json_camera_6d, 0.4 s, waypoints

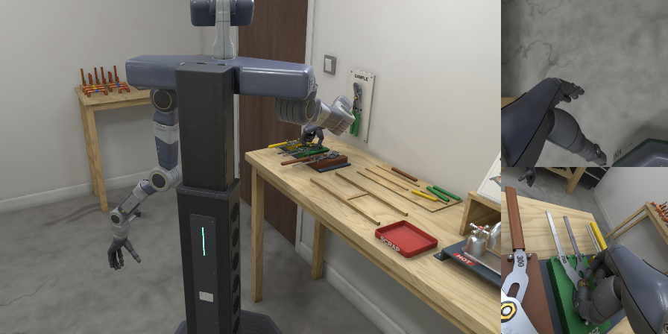R 266 -86 1943, -4 91 42, -96 -15 22, 4, tips 17 33 107, 18 59 108, 7 44 74, -10 40 66, -21 39 60. L -506 398 1832, 42 89 16, 79 -27 -55, 96, tips 15 12 123, 21 -106 124, 4 -106 125, -13 -107 122, -28 -104 102. Base. Camera 1612, 0 -91 -41
{"right": {"position": [0.266, -0.086, 1.943], "rotation": [-0.260, 0.393, -0.882, -0.965, -0.146, 0.219], "gripper": 0.004, "thumb": [0.017, 0.033, 0.107], "index": [0.018, 0.059, 0.108], "middle": [0.007, 0.044, 0.074], "ring": [-0.010, 0.040, 0.066], "little": [-0.021, 0.039, 0.060]}, "left": {"position": [-0.506, 0.398, 1.832], "rotation": [0.451, -0.357, 0.818, 0.786, -0.275, -0.553], "gripper": 0.096, "thumb": [0.015, 0.012, 0.123], "index": [0.021, -0.106, 0.124], "middle": [0.004, -0.106, 0.125], "ring": [-0.013, -0.107, 0.122], "little": [-0.028, -0.104, 0.102]}, "base": [0.000, 0.000, 0.000]}

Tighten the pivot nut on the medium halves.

{"right": {"position": [0.266, -0.087, 1.943], "rotation": [-0.226, 0.399, -0.888, -0.974, -0.124, 0.192], "gripper": 0.000, "thumb": [0.018, 0.039, 0.102], "index": [0.019, 0.054, 0.105], "middle": [0.007, 0.044, 0.071], "ring": [-0.010, 0.040, 0.063], "little": [-0.020, 0.039, 0.057]}, "left": {"position": [-0.506, 0.399, 1.832], "rotation": [0.451, -0.357, 0.818, 0.787, -0.274, -0.553], "gripper": 0.096, "thumb": [0.015, 0.012, 0.123], "index": [0.021, -0.106, 0.124], "middle": [0.004, -0.106, 0.125], "ring": [-0.013, -0.107, 0.122], "little": [-0.028, -0.104, 0.102]}, "base": [0.000, 0.000, 0.000]}
